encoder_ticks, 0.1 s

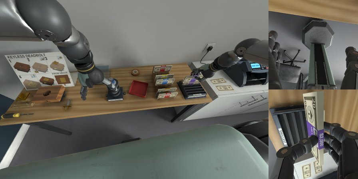R joints -17 99 7 101 -59 0 108, 499 -560 173, 33 -3 -94, 94 -6 33, 5, tips 0 1 139, 23 23 149, 0 23 149, -23 23 149. L joints 124 32 -100 127 -79 28 -84, 396 107 313, 0 0 -100, 0 -100 0, 126, tips 0 76 145, 23 -74 147, 0 -74 147, -23 -74 147. Torso joints 761. Base. Camera 125 -15 677, 57 -10 -82, -18 -98 0
1852,3175,2126,3198,1373,2047,3280,5,0,1,139,23,23,149,0,23,149,-23,23,149,3464,2407,911,3494,1152,2370,1090,126,0,76,145,23,-74,147,0,-74,147,-23,-74,147,761,0,0,2048

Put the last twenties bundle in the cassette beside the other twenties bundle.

1879,3154,2097,3124,1369,2065,3200,0,0,5,136,23,18,148,0,19,148,-23,18,148,3464,2408,910,3494,1152,2370,1089,126,0,76,145,23,-74,147,0,-74,147,-23,-74,147,761,0,0,2048
